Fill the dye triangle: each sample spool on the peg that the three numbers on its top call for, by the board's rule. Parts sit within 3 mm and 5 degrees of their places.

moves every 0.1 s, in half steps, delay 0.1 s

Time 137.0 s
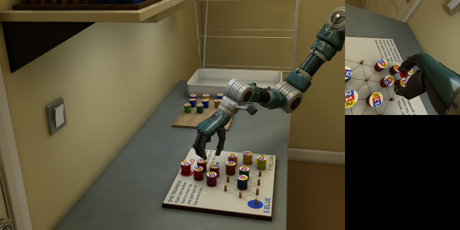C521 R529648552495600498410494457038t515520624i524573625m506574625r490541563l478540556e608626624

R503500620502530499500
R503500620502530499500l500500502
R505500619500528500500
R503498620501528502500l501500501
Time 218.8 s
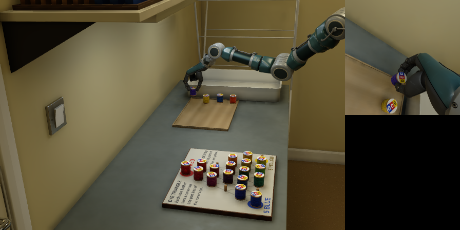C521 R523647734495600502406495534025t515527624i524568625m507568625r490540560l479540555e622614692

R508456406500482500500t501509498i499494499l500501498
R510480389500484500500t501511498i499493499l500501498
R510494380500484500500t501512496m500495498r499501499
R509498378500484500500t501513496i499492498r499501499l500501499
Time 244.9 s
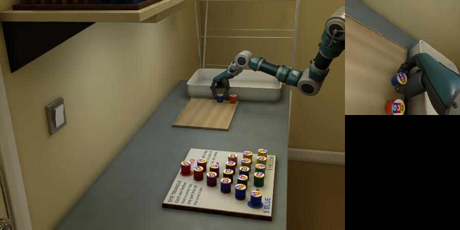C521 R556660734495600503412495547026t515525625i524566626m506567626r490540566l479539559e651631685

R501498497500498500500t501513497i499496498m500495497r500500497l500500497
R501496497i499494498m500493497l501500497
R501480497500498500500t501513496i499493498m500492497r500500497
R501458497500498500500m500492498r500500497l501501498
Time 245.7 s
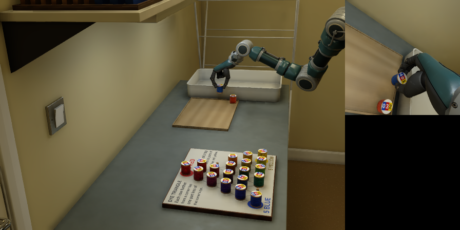C521 R556645733495600502408495539024t515527624i524566625m507567625r490540560l479540554e651628690

R481456402500480500500
R477480386500480500500
R477496377500480500500r499501499l500501498
R477498377500478500500
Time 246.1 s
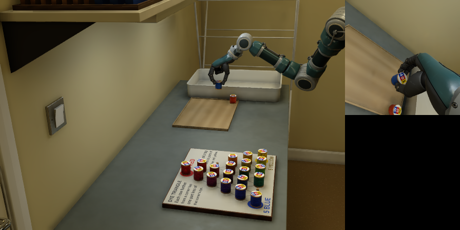C521 R552637714495600502404495526024t515527624i524566625m506567625r490541557l479541552e649627690

R480500378500478500500
R480500378498480501500t500513497r500502499
R483500376498480501500
R483498376498480501500
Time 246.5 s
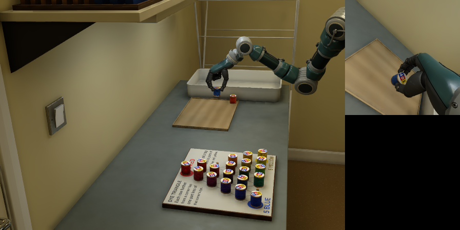C521 R548637689494600501401494512024t515527624i524566625m506567625r490542556l478541551e647630686

R486498377499480498500
R486498377499480498500
R488498376500478500500
R490498377500478500500
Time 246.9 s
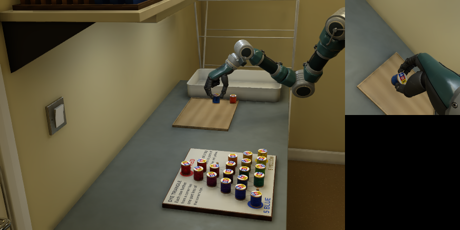C521 R545637665495600500400495498024t515527624i524566625m506567625r490543556l478541551e641632681

R495498377498480501500
R497498377498480501500
R499498377498480501500
R500498378500480500500
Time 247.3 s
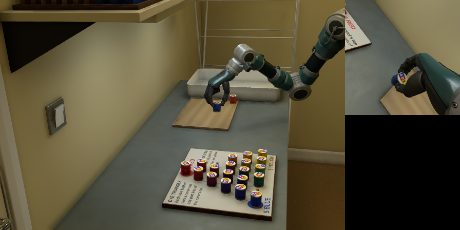C521 R544637643495600500401495486024t515527624i524566625m506567625r490543556l478541551e634633675

R504500377500480500500
R506500377500480500500
R510498376498480501500t499513496i499494499
R511498377498480501500
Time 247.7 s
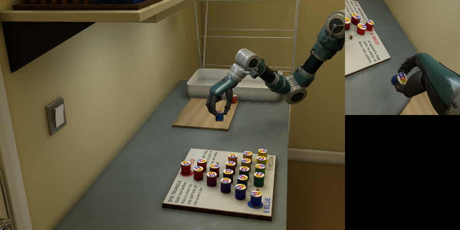C521 R544637615495600499405495471024t515527624i524566625m506567625r490543556l478541551e626633667

R515498377498478501500
R516498379498480501500
R520498377498480501500
R521498379500480500500
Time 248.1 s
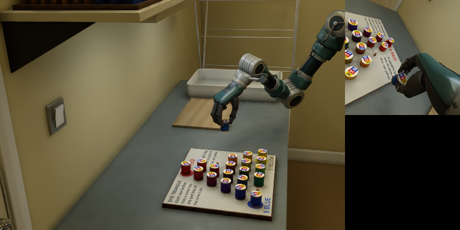C521 R546637591495600498410495458024t514527624i523566625m506568625r490543556l478541551e620634655

R523498380500478500500
R523498380498480501500
R528500380498480501500
R530498379498480501500
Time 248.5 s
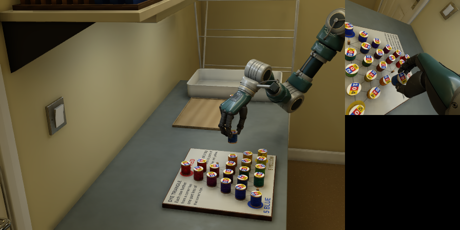C521 R551637566495600497416495445024t514527624i523566625m506568625r490543556l478541551e615633640

R531498381500480500500
R531498381500480500500
R531498381498480501500
R531500382498480501500
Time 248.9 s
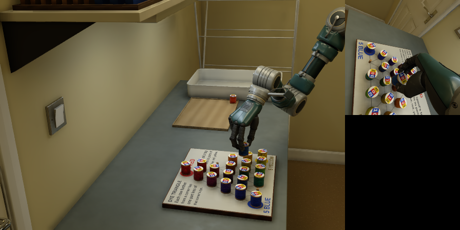C521 R556637542496600497425495434024t514527624i523566625m506568625r490543556l478541551e613630625

R528504393498480501500t502514497e484470443
R525512408500480500500e473466465
R518518439500484500500e469470489
R511522465497488499500e483484498
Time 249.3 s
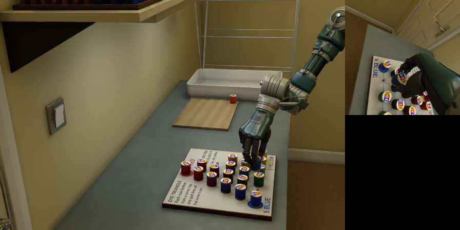C521 R562639521496600497435495424024t515527624i523566625m506567625r490543556l478541551e610625612

R507514487497494499500
hold
hold
hold
hold
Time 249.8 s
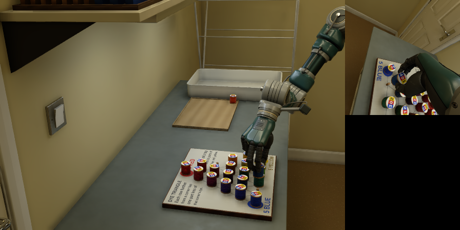C521 R563641519497600496438495422024t515527624i523566625m506567625r490543556l478541551e608623612

hold
hold
R504500503
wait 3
R504518500
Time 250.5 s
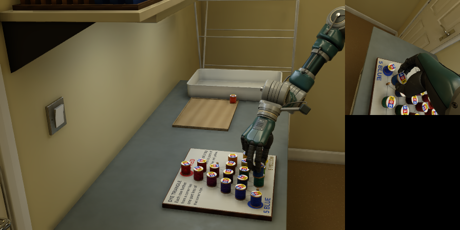C521 R563642519497600496438495422024t515527624i523566625m506567625r490543556l478541551e608623612

R504538500
R504550500t500514496m501493497
R502544499
R502538499
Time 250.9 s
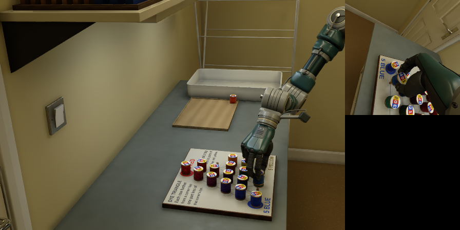C521 R563649519497600496438495422024t515527624i523566625m506568625r490543556l478541551e610625613

R503532501
R503528501
R503524501
R504518500
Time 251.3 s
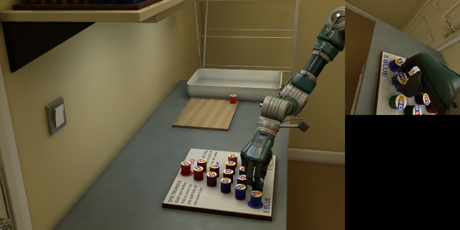C521 R563656519497600496438495422024t514527624i524566625m507568625r490543556l478541551e611626614

R504512500
hold
hold
hold
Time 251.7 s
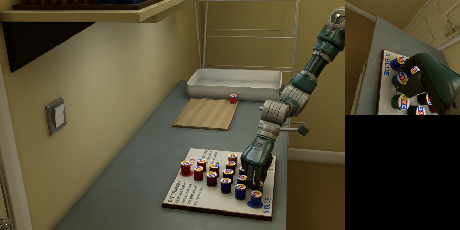C521 R563658519497600496438495422024t514528624i524566625m507568625r490543556l478541551e612627615

Rt501510497i499496499m499494498
Rt500503499i500499499m500498499
R502500499501502502500t500499500i500501500m500501500
R503496501t500499500i500501500
R503480501500502500500t500499500i500502500m500502500
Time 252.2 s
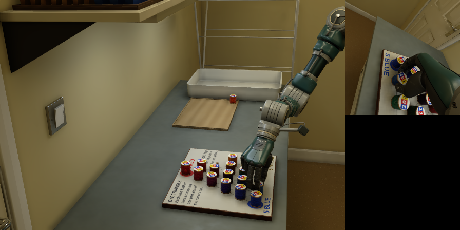C521 R563658519497600496437495422026t514526624i524567625m507569625r490543556l478541551e612627614

R502458504500502500500t500498500i500502500m500502500
R497432515500510500500t500497500i500504500m500504500
R491416531500516500500t500496500m500502500r500499501l500499501
R483414558500520500500r500500503
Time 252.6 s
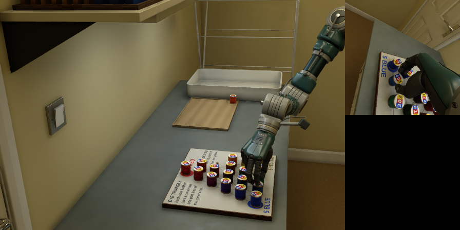C521 R562651520497600496435495424032t514524624i524570625m507572625r490543556l478541551e611626614

R477426582500520500500t501499500m500499500r500499504l500498505
R472440598500520500500r500497504
R471448605500520500500r500498505
R470454608502520499500r500500504l501500504
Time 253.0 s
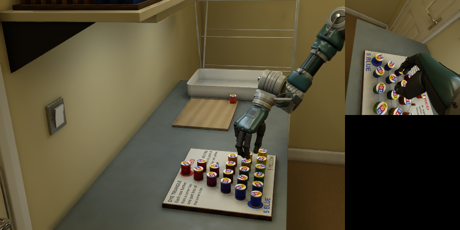C521 R558636534496600496425494434035t515522624i524572625m507572625r490541560l478539555e608625621

R472456607502522499500r500501503l501500504
R472458607502522499500r500500502l501500502
R475458608501520502500l500500501
R476460609501520502500r500499501
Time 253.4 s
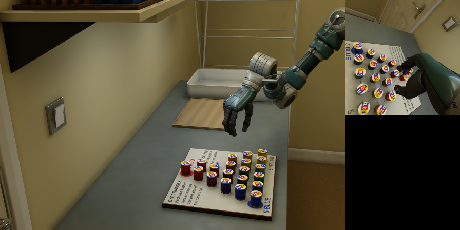C521 R551627556496600497416495445035t515522624i524572625m507572625r490541565l479539559e605625633

R476462611502520499500
R479464612502520499500r500500501
R482468613502520499500
R485470614500522500500
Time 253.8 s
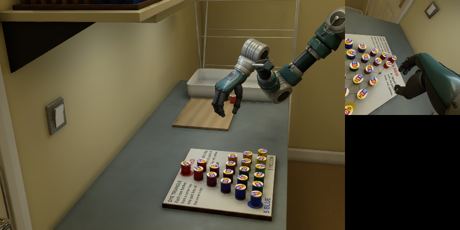C521 R545620578495600498410495457035t515522624i524572625m507572625r490540566l478539559e603624646

R488474616500522500500
R491478617500520500500
R495482617502520499500
R498486618502520499500
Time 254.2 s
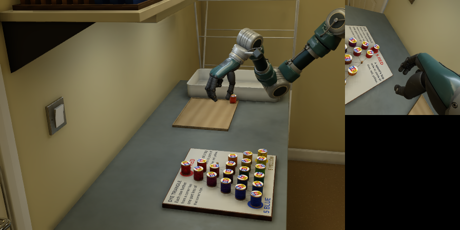C521 R542615601495600498404494471035t515522624i524572625m507572625r490540566l478539559e606623659

R502490618503520501500
R507496618501520502500
R511500618500522500500
R516506618502522499500
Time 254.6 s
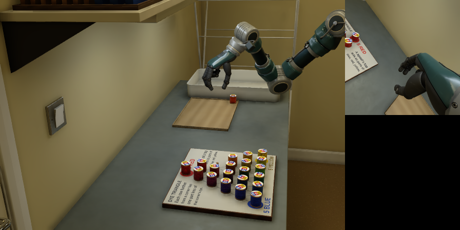C521 R542613625494600499401494485035t515522624i524572625m507572625r490540566l478539559e612623670

R518510617502520499500
R522514617502520499500
R526518615500520500500
R529522613501522502500
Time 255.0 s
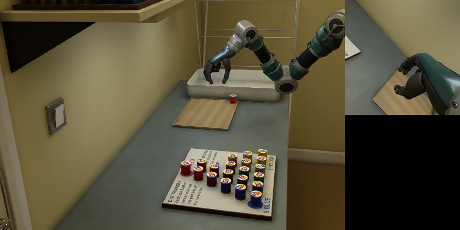C521 R544615649495600500400495499035t515522624i524572625m507572625r490540566l478539559e622626678

R531526612503522501500
R535530610502520499500
R536532610502520499500
R539536606500520500500
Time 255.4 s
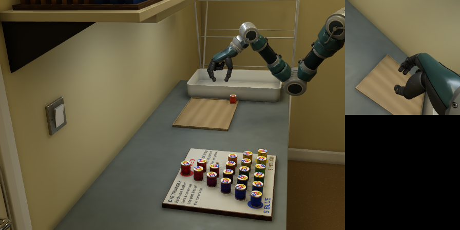C521 R550620672494600501401494513035t515522624i524572625m507572625r490540566l478539559e635629681

R541538605500522500500
R543540604502522499500
R542540602502520499500
R543542601502520499500
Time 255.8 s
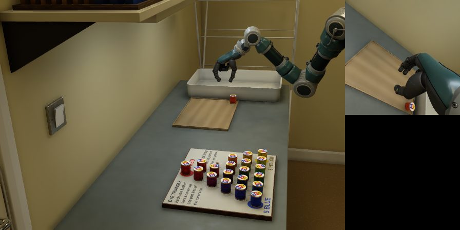C521 R557627694495600501404495528035t515522624i524572625m507572625r490540566l478539559e646632682

R543544601500520500500
R544548599501522502500
R542552595503522501500
R539556579502520499500
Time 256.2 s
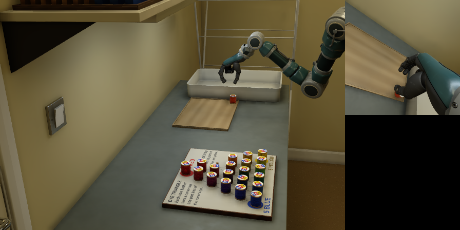C521 R565636714495600502409495541035t515522624i524572625m507572625r490540566l478539559e656634682

R530558563502520499500
R520550539500516500500
R509538518500512500500
R502520504
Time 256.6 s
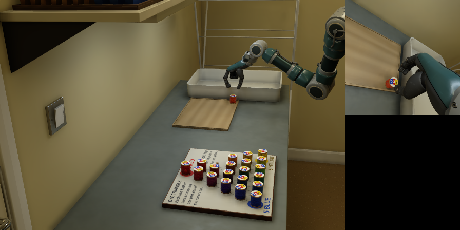C521 R572648728496600502415495552035t515522624i524572625m507572625r490540566l478539559e661635680

R501508497503504501500
hold
hold
hold
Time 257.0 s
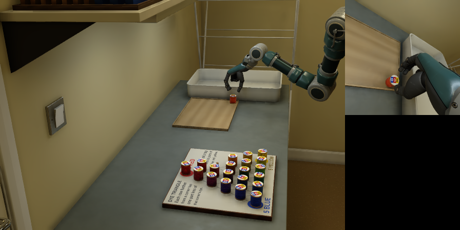C521 R572650729495600503417494555035t515522624i524572625m507572625r490540566l478539559e661636678

hold
hold
R498498496
R497498495
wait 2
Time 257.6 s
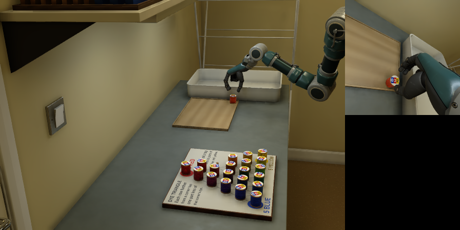C521 R572650729495600503417494555035t515522624i524572625m507572625r490540566l478539559e661636678

hold
R502516499t500498500i500501500m500502500
R500532500
R502542499i500501500
R499536498
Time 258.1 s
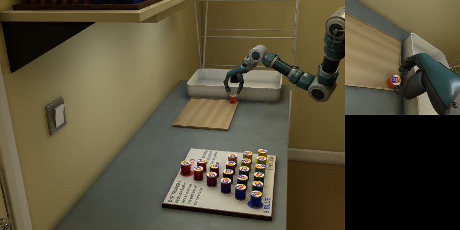C521 R572653729496600503417495555037t515520624i524573625m507573625r490540566l478539559e661636677

R501530497
R501520497
hold
R501502497
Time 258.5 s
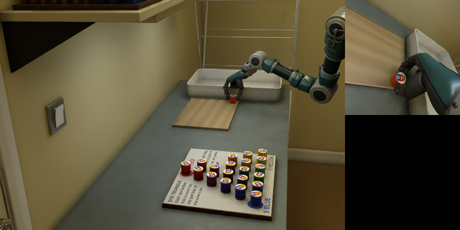C521 R572659729495600503417494555038t515520624i524573625m507574625r490540566l478539559e662637675

hold
hold
R501498497500498500500t500505500i500495500m500495500
Rt500511500i500489500m500489500
R500498500500498500500t500509500i500492500m500492500
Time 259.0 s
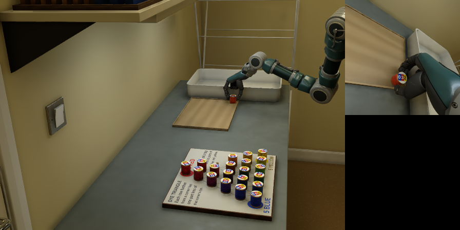C521 R572660729495600503416494555033t515523624i524570625m507571625r490540566l478539559e663637675

R500498500500498500500t501504499i500498499m500499499r500500499
R502500499500496500500t501509497i499498498m499498498r500500497l501500498
R501496497t501514496i499495498m499495497
R501480497t501512497r500500497l501501497
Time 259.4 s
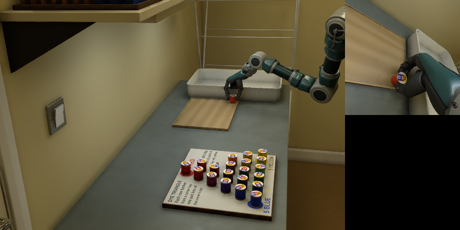C521 R572660729495600503415495553025t515527624i524567625m506568625r490540564l479539558e663637675

R501456497500498500500t501512497i499493498m500494498r500500497
R501428497500490500500i499493499r500500497l500500498
R499410494500482500500r500500497l500500498
R488410472500476500500i499494499r500500497l500500498
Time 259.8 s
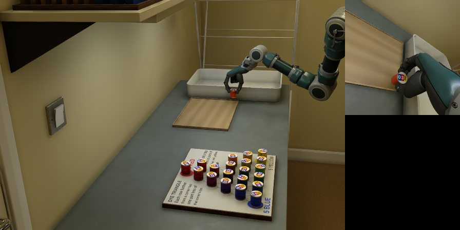C521 R572650729495600503413494549024t515527624i524567625m506567624r490540561l479540555e662635679

R474426441500474500500
R461454412500474500500t500512497r500501498l500501498
R454478398500474500500
R452494390500474500500
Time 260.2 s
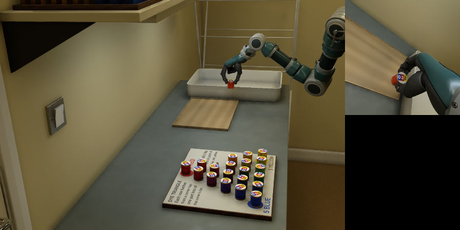C521 R566637717495600502406494533024t515527624i524567625m506567624r490541558l479541553e659632685

R452498390500474500500r499501499l500501499
R454500389500474500500
R456500390500474500500
R458500389498474501500m500495499r500501499l500500499
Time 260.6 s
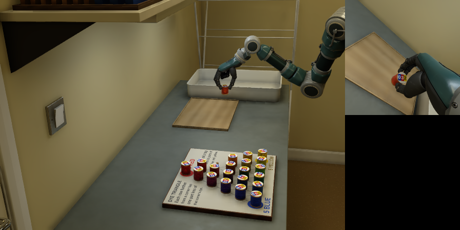C521 R557637695495600502401495516024t515527624i524567625m506567624r490542557l478542552e653633682

R460498388498476501500
R462498387498476501500
R464498388500474500500
R468498386500474500500
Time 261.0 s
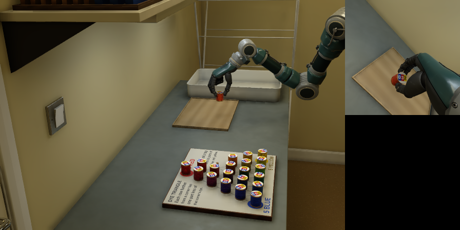C521 R549637672495600500400495499024t514527624i524567625m506567625r490542556l478542551e646634679

R470500385500474500500
R472498384498474501500
R474498385498474501500
R479498385498476501500
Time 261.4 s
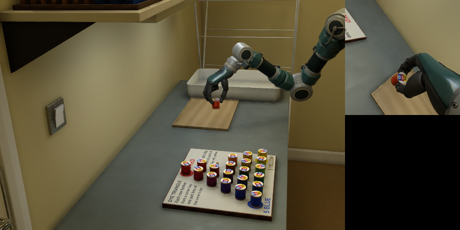C521 R543637649495600500402495481024t514527624i524567625m506567625r490542556l478542551e637634675

R482498383500476500500
R484498382498474501500
R487498383498474501500
R489498384498474501500
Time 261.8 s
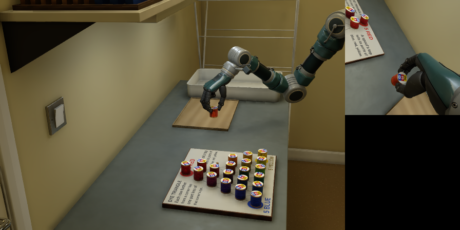C521 R538637626495600499407495464024t514527624i524567625m506567625r490542556l478542551e627633669

R491498383500474500500
R494498384498474501500
R498498382498476501500
R499498381498476501500
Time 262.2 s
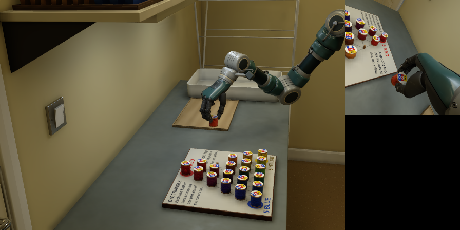C521 R537637603495600498415495448024t514527624i524567625m506567625r490542556l478542551e618631659

R499498381500474500500
R500500383500474500500
R502500386498474501500
R504506394498474501500
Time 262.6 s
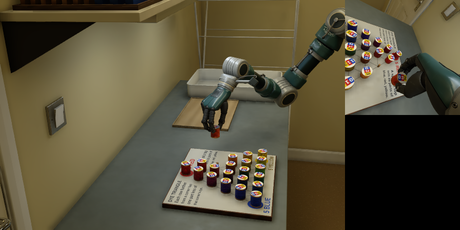C521 R536638579496600497425496434024t514527624i524567625m506567625r490542556l478542551e610629647

R503512411498476501500
R504520437498480501500
R502522465498486501500
R503514487498492501500
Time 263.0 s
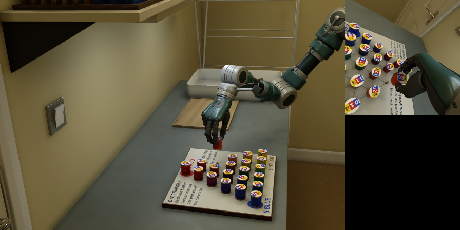C521 R536641562497600496436495423024t514527624i524567625m506567625r490542556l478542551e606626636

hold
hold
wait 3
R504500500
R505500502
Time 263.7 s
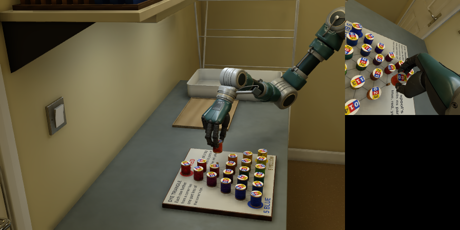C521 R536642562496600496438494422024t514527624i524567625m506567625r490542556l478542551e606627636

R505498502
hold
hold
hold
R503518501
